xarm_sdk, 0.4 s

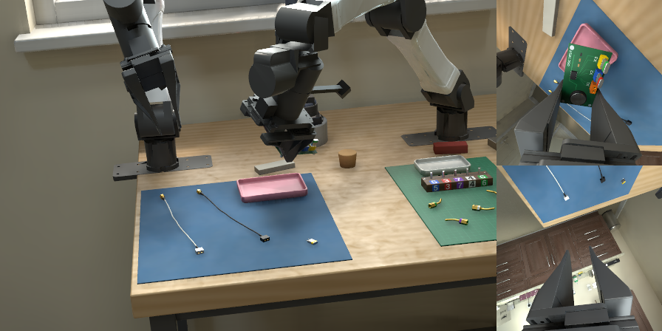R 374 -273 993, 63 24 -74, -11 97 23, 30. L 276 -78 895, -32 -37 -87, 82 35 -45, 45. Camera 1590 -248 1398, -93 7 -37, 11 99 -7
right.set_servo_cartesian([374.4, -273.1, 992.8, 162.9, 39.7, 175.3])
right.set_gripper_position(336)
left.set_servo_cartesian([275.9, -78.2, 894.8, -152.7, 11.0, 118.5])
left.set_gripper_position(509)

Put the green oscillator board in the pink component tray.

right.set_servo_cartesian([394.8, -335.1, 978.2, 156.7, 37.6, 159.1])
right.set_gripper_position(331)
left.set_servo_cartesian([260.5, -92.0, 874.3, -164.6, 11.5, 106.4])
left.set_gripper_position(396)
